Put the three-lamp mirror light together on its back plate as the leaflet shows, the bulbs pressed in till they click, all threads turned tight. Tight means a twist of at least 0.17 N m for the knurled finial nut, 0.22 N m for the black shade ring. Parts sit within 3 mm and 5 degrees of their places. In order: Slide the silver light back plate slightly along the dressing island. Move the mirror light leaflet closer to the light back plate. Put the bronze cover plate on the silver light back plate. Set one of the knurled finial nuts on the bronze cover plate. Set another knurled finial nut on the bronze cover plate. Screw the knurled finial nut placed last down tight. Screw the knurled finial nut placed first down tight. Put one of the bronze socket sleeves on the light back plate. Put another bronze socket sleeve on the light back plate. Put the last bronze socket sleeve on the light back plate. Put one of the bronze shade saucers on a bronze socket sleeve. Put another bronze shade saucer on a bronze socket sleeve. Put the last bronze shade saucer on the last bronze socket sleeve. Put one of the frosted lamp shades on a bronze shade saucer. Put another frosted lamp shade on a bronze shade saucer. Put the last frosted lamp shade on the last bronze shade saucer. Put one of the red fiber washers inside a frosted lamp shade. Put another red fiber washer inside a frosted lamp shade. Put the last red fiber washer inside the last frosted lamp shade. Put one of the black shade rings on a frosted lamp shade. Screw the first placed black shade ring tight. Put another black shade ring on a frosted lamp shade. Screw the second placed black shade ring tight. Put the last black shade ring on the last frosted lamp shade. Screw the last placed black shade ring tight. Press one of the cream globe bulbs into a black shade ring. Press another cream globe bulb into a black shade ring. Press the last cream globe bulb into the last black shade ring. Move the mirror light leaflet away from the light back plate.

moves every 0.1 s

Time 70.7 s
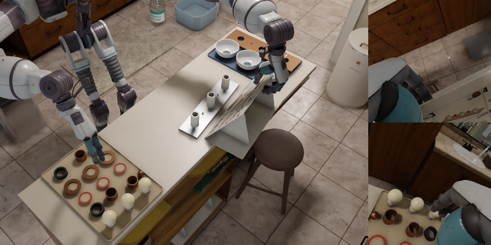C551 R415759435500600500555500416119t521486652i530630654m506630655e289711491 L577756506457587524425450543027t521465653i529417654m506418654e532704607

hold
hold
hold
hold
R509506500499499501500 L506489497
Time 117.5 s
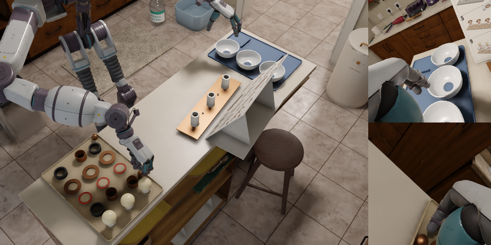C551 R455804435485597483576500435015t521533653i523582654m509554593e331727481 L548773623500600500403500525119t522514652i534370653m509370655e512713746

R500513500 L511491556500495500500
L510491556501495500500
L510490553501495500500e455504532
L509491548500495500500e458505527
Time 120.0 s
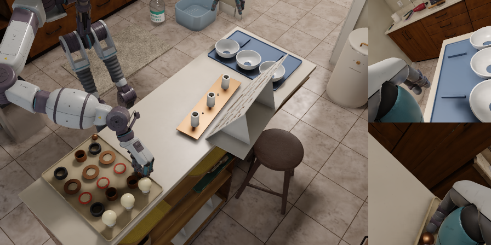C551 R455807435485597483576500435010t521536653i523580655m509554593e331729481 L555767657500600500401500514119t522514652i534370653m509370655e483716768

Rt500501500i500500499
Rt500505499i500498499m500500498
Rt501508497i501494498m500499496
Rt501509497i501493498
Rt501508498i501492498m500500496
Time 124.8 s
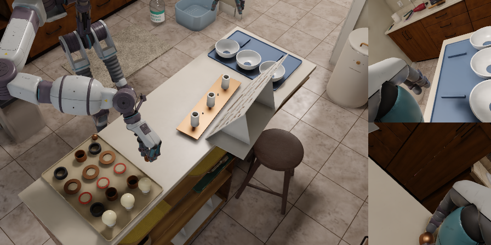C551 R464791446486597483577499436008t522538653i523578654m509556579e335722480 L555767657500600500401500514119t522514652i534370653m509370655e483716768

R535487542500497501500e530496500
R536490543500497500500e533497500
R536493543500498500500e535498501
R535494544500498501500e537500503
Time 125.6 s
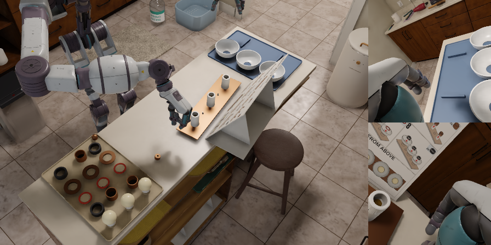C551 R494785482487597481580500441003t522541653i524576654m509554592e364721482 L555767657500600500401500514119t522514652i534370653m509370655e483716768

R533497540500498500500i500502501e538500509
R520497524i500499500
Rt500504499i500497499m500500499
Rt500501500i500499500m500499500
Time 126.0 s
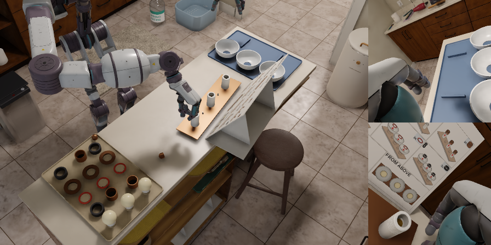C551 R501784490486597481581500442002t522542653i524575655m509555593e375721485 L555767657500600500401500514119t522514652i534370653m509370655e483716768

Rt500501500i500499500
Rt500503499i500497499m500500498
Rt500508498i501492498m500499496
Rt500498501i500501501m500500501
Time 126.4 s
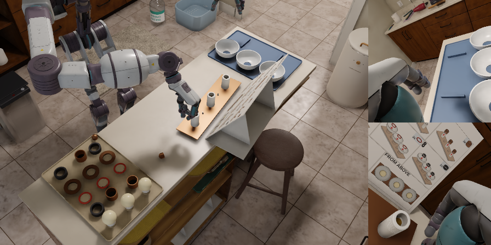C551 R501784490487597481581500442000t522547652i525570653m509554590e375721485 L555767657500600500401500514119t522514652i534370653m509370655e483716768

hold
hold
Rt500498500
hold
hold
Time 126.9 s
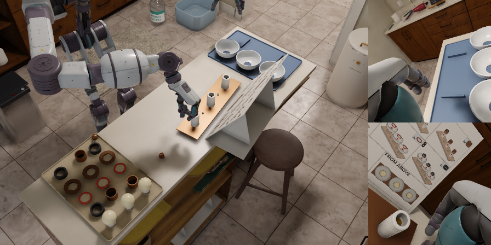C551 R501784490487597481581500442002t521542653i524574655m509554593e375721485 L555767657500600500401500514119t522514652i534370653m509370655e483716768

hold
hold
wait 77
R492503492503503496500t500498500i500502500
R485506484507505492500t500494500i499506500
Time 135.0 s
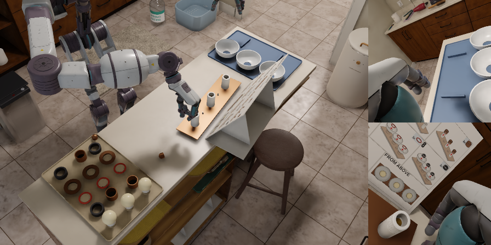C551 R501784490487597481581500442002t521542653i524575655m509554593e373721484 L555767657500600500401500514119t522514652i534370653m509370655e483716768

R478509477510507488500t500491500i499509499
R476509475511508487500t500491500i499509499e453517493
R475509474511508487500e452516495
R477509475511508487500e453516497
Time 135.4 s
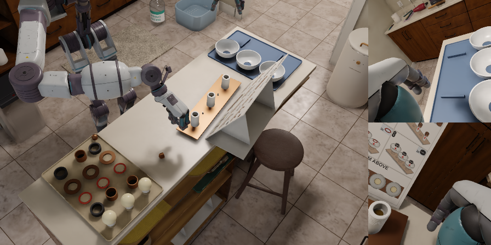C551 R493787481502600495574495433016t521532653i523584654m509554593e355728481 L554767657500600500401500514119t522514652i534370653m509370655e483716768

R477511476511508487500e453518499
R476511476511508486500e454518501
R476509475511508486500
R476510475511508487500
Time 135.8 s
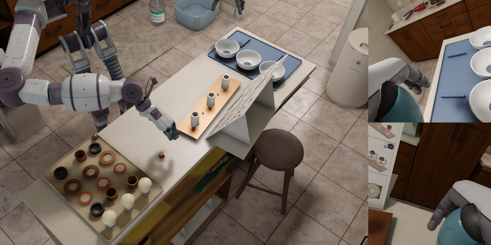C551 R484791472521597509565493425018t521531653i523586654m509554593e336735482 L555767657500600499401500514119t522514652i534370653m509370655e483716768

R476510476511508487500
R476511476511508487500
R477511476511508486500e464512508
R477511476511508486500e466510509
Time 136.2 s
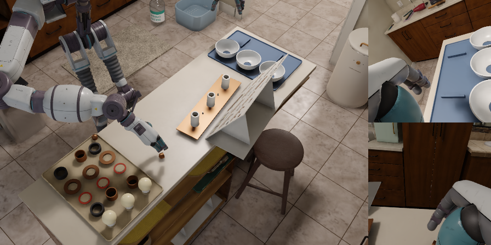C551 R474796461543588522554495416018t521531653i523586654m509554593e321741485 L555767657500600500401500514119t522514652i534370653m509370655e483716768

R476511476511508486500e469510510
R477511477511508487500
R479511480509507489500
R483509483507505491500
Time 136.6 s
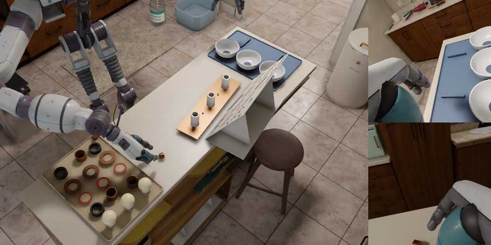C551 R465799452560575528544499410018t521531653i523586654m509554593e310745489 L554767657500600500401500514119t522514652i534370653m509370655e483716768

R491505491505503494500
R497501497
hold
hold
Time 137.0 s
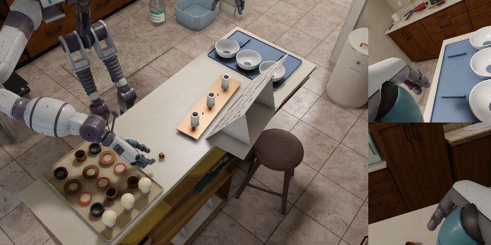C551 R463800450565570530541500409018t521531653i523586654m509554593e307746490 L555767657500600500401500514119t522514652i534370653m509370655e483716768

hold
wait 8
R501501500
R508506504500501500500
R514511509499502500500
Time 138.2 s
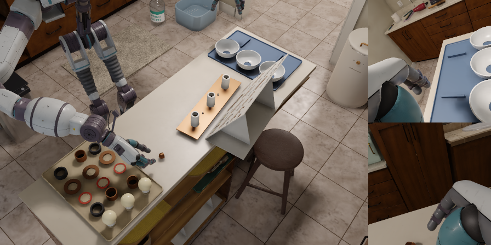C551 R463801450565570530541500409018t521531653i523586654m509554593e308747490 L555767657500600500401500514119t522514652i534370653m509370655e483716768

R517513511499502500500
R517513510500502500500
R514511507
R512513506e511509500
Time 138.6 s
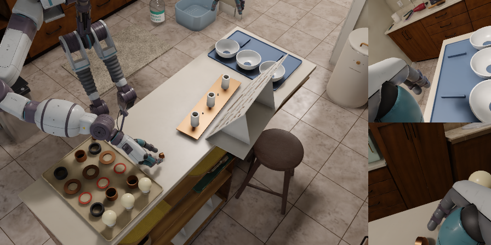C551 R471806454565570528539500408018t521531653i523586654m509554593e313754491 L555767657500600500401500514119t522514652i534370653m509370655e483716768

R510511504e510507500
R509510505e509507501
R506506503
hold
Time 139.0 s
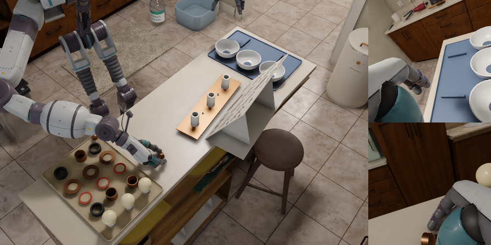C551 R474810456566570528539500408018t522531653i523586654m509554593e317756491 L555767657500600500401500514119t522514652i534370653m509370655e483716768

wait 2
Rt498499500
Rt498501500i499501500
Rt499505500i500497500m500500498
Rt499508499i500494499m500499496
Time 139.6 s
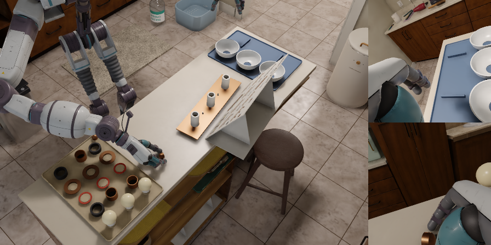C551 R474810456566570528539500408017t523532653i523585654m509554593e317756491 L554767657500600500401500514119t522514652i534370653m509370655e483716768

Rt499509498i501492499
Ri501496499m500500496
Rt498493501i499505501m500501503
Rt497491501i499507501m500500503
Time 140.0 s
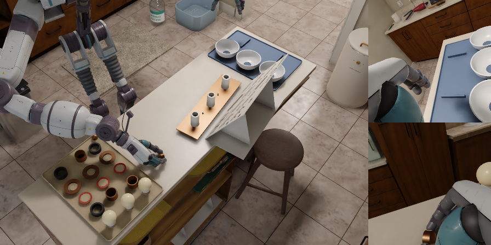C551 R474810456566570528539500408009t523538652i523580654m509554588e317756491 L555767657500600500401500514119t522514652i534370653m509370655e483716768

Rt497490501i499506501m500500503
Rt497492501i499505501m500501502
Rt497494501i499503501
R500502500
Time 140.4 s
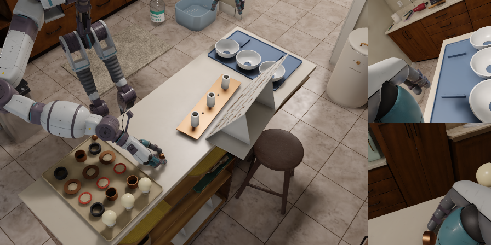C551 R474810456566570527539500408021t522529653i522587655m509554593e317756491 L554767657500600500401500514119t522514652i534370653m509370655e483716768

Rt498503500i500497500
Rt499508500i501493500
Rt499512500i501490500
Rt499513500i501492500
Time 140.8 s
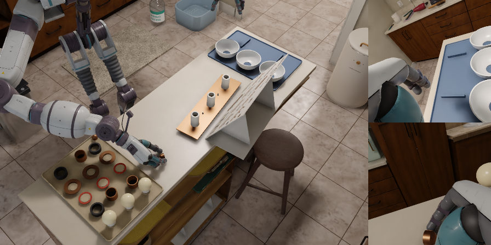C551 R474810456566570528539500408013t523534654i523581655m509555593e317756491 L554767657500600500401500514119t522514652i534370653m509370655e483716768

Rt499506499i501493499
hold
Rt499508497i502491497m500500497
R499502499t499514496i502486496m500499496
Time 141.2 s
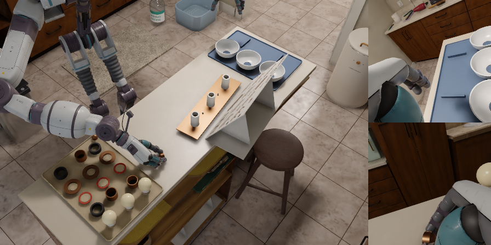C551 R474810456566570528539500408009t523537654i524577655m509555592e317756491 L555767657500600500401500514119t522514652i534370653m509370655e483716768

Rt499516496i502486496m500499496
Rm500500496
Rm500500496
Rm500500496
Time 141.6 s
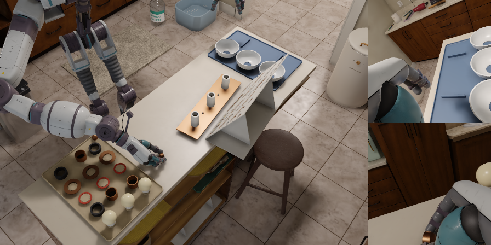C551 R474810456566570528539500408007t523538654i524577655m509554588e317756491 L555767657500600500401500514119t522514652i534370653m509370655e483716768

Rm500500496
hold
Rm500500496
hold
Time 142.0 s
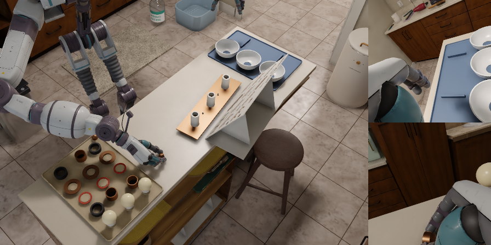C551 R474810456566570528539500408007t523538654i524577655m509554582e317756491 L555767657500600500401500514119t522514652i534370653m509370655e483716768

Rm500501497
hold
hold
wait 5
R498492499
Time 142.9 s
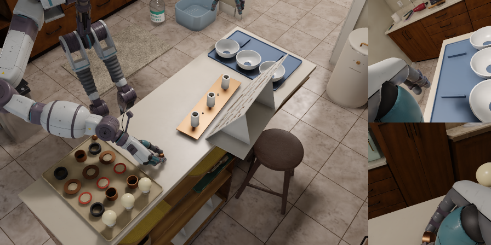C551 R474810456566570528539500408008t523538654i524577655m509555580e317756491 L555767657500600500401500514119t522514652i534370653m509370655e483716768

R495483498
R494475497
R494474498t502510497i501490497m500500499
R495475498t503506498i501494498
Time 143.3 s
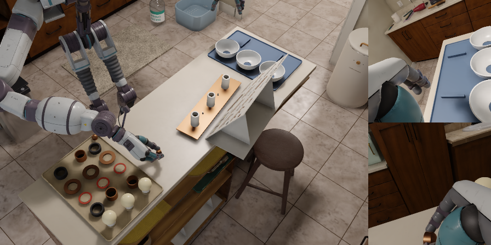C551 R472800455566570527539500408008t521538653i523577655m509555579e314752490 L554767657500600500401500514119t522514652i534370653m509370655e483716768

R495479498e494486496
R497487498t502507498
Rm500500501
hold
hold
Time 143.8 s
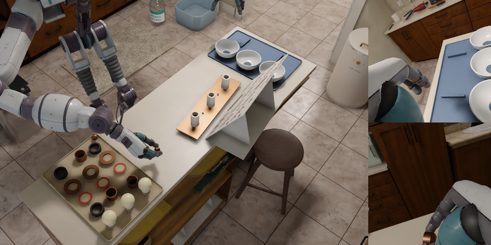C551 R471796454566570527539500408009t523537653i524577655m509555579e312749489 L555767657500600500401500514119t522514652i534370653m509370655e483716768

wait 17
Rt502507499
hold
hold
hold
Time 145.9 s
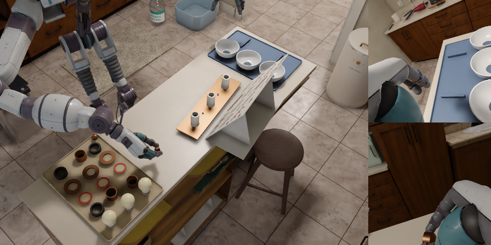C551 R471796454566570527539500408009t523537654i524577655m509555580e312749489 L555767657500600500401500514119t522514652i534370653m509370655e483716768

hold
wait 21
R501500501496499507500
R502501501492498513500
R504500502490497515500t502508498
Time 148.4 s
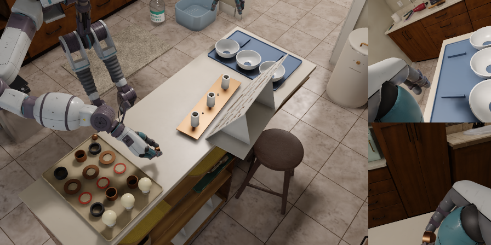C551 R471796454559577524540498408009t524537654i524577655m509555580e315747488 L554767657500600500401500514119t522514652i534370653m509370655e483716768

R503502502489497516500
R503501502489496516500t501509498i500492499e520486492
R503501502490496516500t501510497i501491498m500500499
R503501501490497516500t501511497i502489497
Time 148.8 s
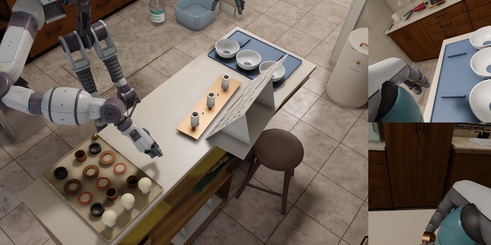C551 R471797454539591514545494411008t524538653i523578655m509555579e322742485 L555767657500600500401500514119t522514652i534370653m509370655e483716768

R504502502490497516500t501512496i502487496
R504502502490497516500t501514496i502486496
R504502502490497516500t501515496e526487495
R503502501489497516500e527486495
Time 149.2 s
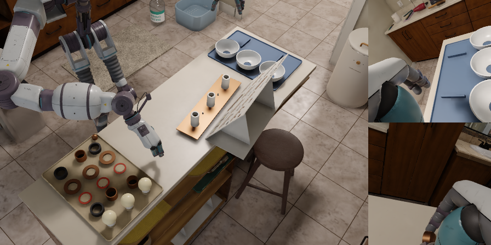C551 R472799455518598502550493414008t524538653i523577655m509555579e332738483 L555767657500600500401500514119t522514652i534370653m509370655e483716768

R503502502489496516500
R503504502490496516500
R503503502490497516500
R504503502490497516500
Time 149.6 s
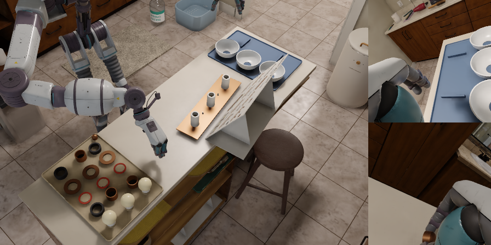C551 R472800454499599490555492417008t524538653i523577655m509555579e343734482 L555767657500600500401500514119t522514652i534370653m509370655e483716768

R504504503490497516500
R503504502490497516500e531490501
R503505503489497516500e531490502
R503504502489497516500e531491503
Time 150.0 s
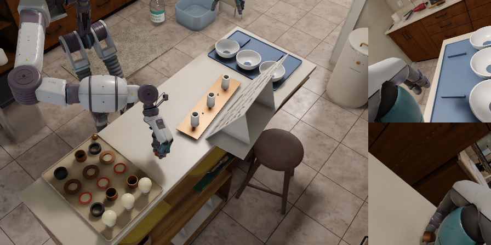C551 R472801455475593474561494421008t524538653i523577655m509555579e355731482 L555767657500600500401500514119t522514652i534370653m509370655e483716768

R503505503490497516500
R503505502490497516500
R503505502490496516500
R502506502490496516500t500512497i502487496
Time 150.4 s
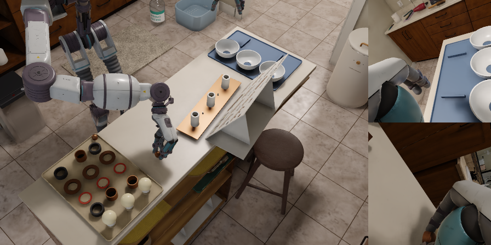C551 R472803455457581460565497424008t524538653i523577655m509555579e367729484 L555767657500600500401500514119t522514652i534370653m509370655e483716768

R502505502490497515500t500514496i502485495e528495507
R502503502494498509500t500512497i502488496
Rt501514496i502487496
Rt501512497i502488497
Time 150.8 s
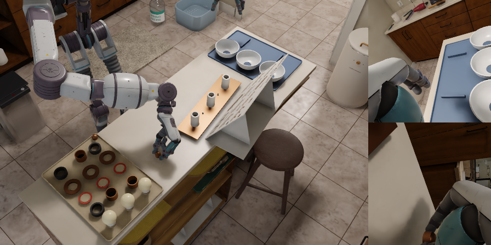C551 R473804455448570451568500427008t523538653i524577655m509555579e374728485 L555767657500600500401500514119t522514652i534370653m509370655e483716768

R499500499500500500500t501508498i501492498
Rt501506499i501494499
Ri501493498
Rt500507498m500500501
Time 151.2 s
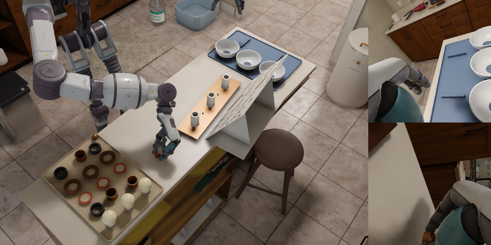C551 R473804455448570451568500427009t524537654i523578655m509555579e374728485 L554767657500600500401500514119t522514652i534370653m509370655e483716768

hold
hold
hold
R500506500
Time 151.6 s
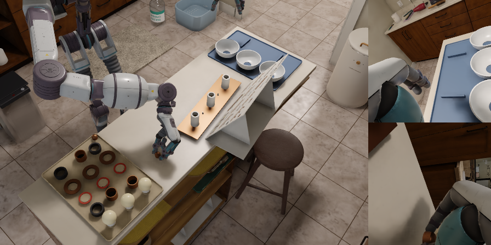C551 R473804455448570451568500427008t523537653i524577655m509555579e374728485 L555767657500600500401500514119t522514652i534370653m509370655e483716768

R500512500
R500517501
R500514500
R500510500
